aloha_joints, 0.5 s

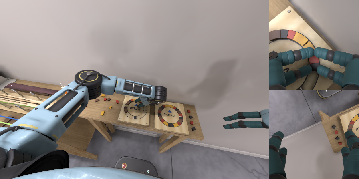R joints 107 103 -85 135 103 -108 -31, 294 -373 208, 0 1 -100, 42 91 1, 112, tips 19 -66 131, 19 66 131, -19 66 131, -19 -66 131. L joints 83 4 -104 85 -120 96 41, 490 28 27, 36 39 -85, 72 -69 -1, 0, tips 19 7 108, 19 -7 108, -19 -12 109, -19 13 109. Torso joints 728. Base. Camera 130 11 546, 65 12 -75, 17 -98 0
[1.449, 0.078, -1.818, 1.490, -2.102, 1.675, 0.708, 0.00, 0.019, 0.007, 0.108, 0.019, -0.007, 0.108, -0.019, -0.012, 0.109, -0.019, 0.013, 0.109, 1.872, 1.794, -1.484, 2.354, 1.800, -1.880, -0.545, 1.00, 0.019, -0.066, 0.131, 0.019, 0.066, 0.131, -0.019, 0.066, 0.131, -0.019, -0.066, 0.131, 0.728, 0.000, 0.000, 0.000]

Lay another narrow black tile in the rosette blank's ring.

[1.463, 0.085, -1.809, 1.507, -2.093, 1.690, 0.710, 0.20, 0.019, 0.020, 0.109, 0.019, -0.022, 0.109, -0.019, -0.022, 0.110, -0.019, 0.022, 0.110, 1.872, 1.795, -1.484, 2.355, 1.801, -1.881, -0.545, 1.00, 0.019, -0.066, 0.131, 0.019, 0.066, 0.131, -0.019, 0.066, 0.131, -0.019, -0.066, 0.131, 0.728, 0.000, 0.000, 0.000]
